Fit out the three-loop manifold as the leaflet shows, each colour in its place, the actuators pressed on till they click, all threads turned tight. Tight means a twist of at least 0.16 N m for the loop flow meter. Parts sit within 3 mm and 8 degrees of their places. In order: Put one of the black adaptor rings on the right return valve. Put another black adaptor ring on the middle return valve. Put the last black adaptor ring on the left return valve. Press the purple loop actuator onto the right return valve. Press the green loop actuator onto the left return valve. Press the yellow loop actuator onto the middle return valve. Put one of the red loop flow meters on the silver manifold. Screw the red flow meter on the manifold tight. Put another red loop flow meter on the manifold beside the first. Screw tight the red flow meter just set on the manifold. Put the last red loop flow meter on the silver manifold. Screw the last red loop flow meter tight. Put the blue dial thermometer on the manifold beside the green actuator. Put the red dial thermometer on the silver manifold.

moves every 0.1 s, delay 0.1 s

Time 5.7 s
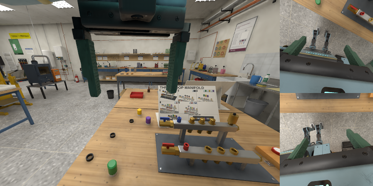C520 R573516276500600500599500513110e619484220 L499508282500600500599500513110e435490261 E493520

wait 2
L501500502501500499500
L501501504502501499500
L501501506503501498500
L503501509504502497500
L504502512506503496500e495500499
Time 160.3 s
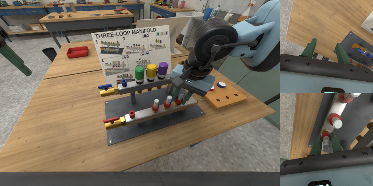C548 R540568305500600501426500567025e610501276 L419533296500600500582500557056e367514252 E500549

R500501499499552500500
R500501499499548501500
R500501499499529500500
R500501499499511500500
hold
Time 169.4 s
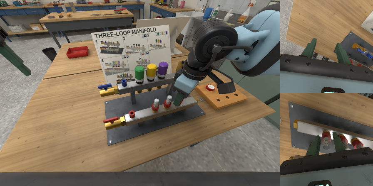C548 R540568305500600500437500422035e613513280 L419533296500600500582500557056e367514252 E500549

R500501500501449500500
R500500500500449500500e500506502
R500500500500448500500
R500500500501448500500e501505501
R500500500501449500500
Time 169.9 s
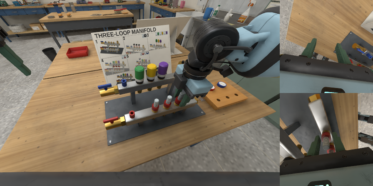C548 R540568305500600500530500405035e613517281 L419533296500600500582500557056e367514252 E500549

R500500500500449500500
R500501500500449500500e501505501
R500500500501449500500
R500500500501449500500
R500500500500460500500
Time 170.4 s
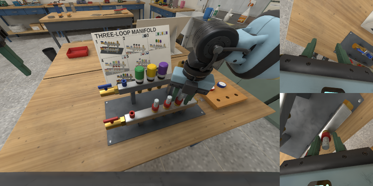C548 R540568305500600500596500472035e614520282 L419533296500600500582500557056e367514252 E500549

R500500500500481500500
hold
hold
R500500500500501500483
hold
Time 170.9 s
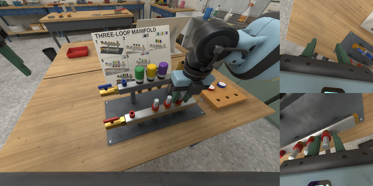C548 R540568305500600500600500508035e614522282 L419533296500600500582500557056e367514252 E500549

R500500500500500500500
hold
R501500500500504500500
R501500500500522500500e499495499
R501500500499541500500
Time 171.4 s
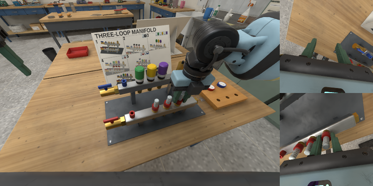C548 R540568305500600500600500505025e614522282 L419533296500600500582500557056e367514252 E500549

R501500500499550500500e499491498
R501500500499551500500
R501500500499551500500
R501500500499552499500
R501500500499553499500e499493499
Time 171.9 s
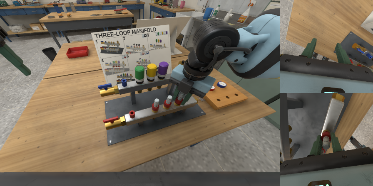C548 R540568305499600500568501427025e614519281 L419533296500600500582500557056e367514252 E500549

R501500500499552500500
R502500500499551500500e500491497
R502500499498552500500
R501500499498552500500
R501500499498552499500e498492499
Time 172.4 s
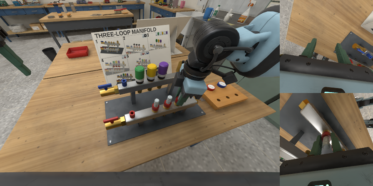C548 R540568305499600501476501403025e614515280 L419533296500600500582500557056e367514252 E500549

R501500499498551500500
R501500499498552500500e500491497
R501500499498552500500
R501500499499552500500
R501500499499552500500e499491497
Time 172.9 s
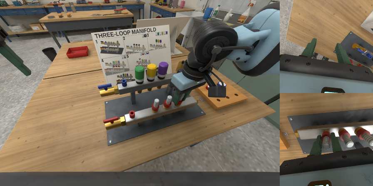C548 R540569305500600501406500466025e613511279 L419533296500600500582500557056e367514252 E500549

R501500499498552500500
R501500498499552500500
R500500499499552500500e498490497
R500500499499552500500
R500500499499551500500
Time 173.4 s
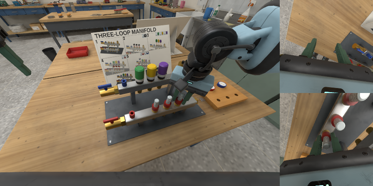C548 R540569305500600501420500560025e612506278 L419533296500600500582500557056e367514252 E500549

R500500499499551500500e498489496
R500501499499548500500
R500500499499530500500
hold
hold
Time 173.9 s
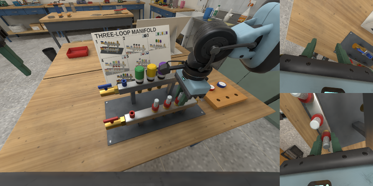C548 R540569305500600501491499600025e610501276 L419533296500600500582500557056e367514252 E500549

hold
R500500499499500501510
hold
R500500499499500500500
hold
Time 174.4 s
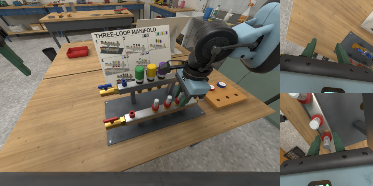C548 R540569305500600500492500600035e611501276 L419533296500600500582500557056e367514252 E500549

R500500501500488500500
R500500501500467500500
R500500500501453500500
R500500500501449500500e501508503
R500500500501449500500
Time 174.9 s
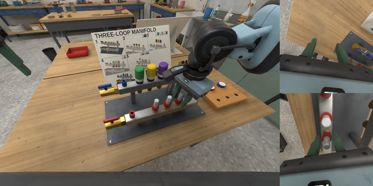C548 R540569305500600500443500582035e611504277 L419533296500600500582500557056e367514252 E500549

R500500500500449500500
R500500500500448500500e502507502
R500500500500449500500
R500500500501449501500
R500501500501448501500
